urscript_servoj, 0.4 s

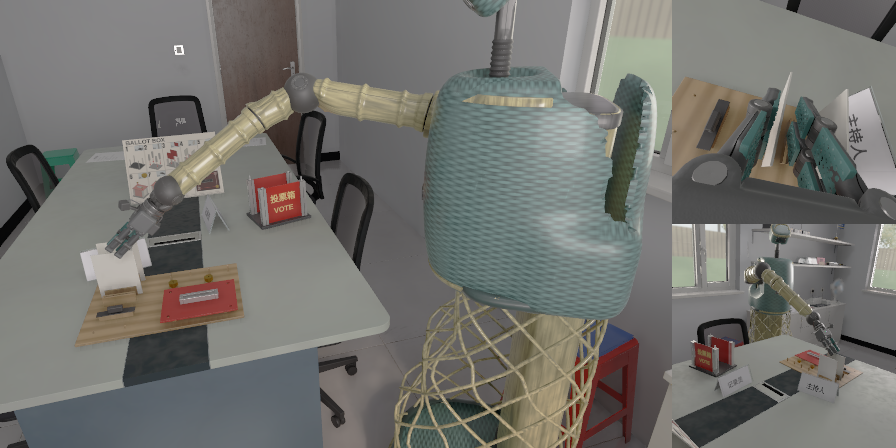R joints 102 3 42 62 -91 -13 -133, 1065 113 172, 64 38 -67, 50 -87 -1, 20. Torso joints 681. Base. Camera 115 1123 780, 25 -88 -41, -97 -26 -3
servoj([1.7869, 0.0607, 0.7303, 1.0808, -1.5883, -0.2250, -2.3216])
rq_move(209)
set_torso([0.681])
set_base([0.000, 0.000, 0.0000])

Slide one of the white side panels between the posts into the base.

servoj([1.6844, 0.0343, 0.8160, 0.9303, -1.4530, -0.2687, -2.5476])
set_base([0.000, 0.000, -0.0004])
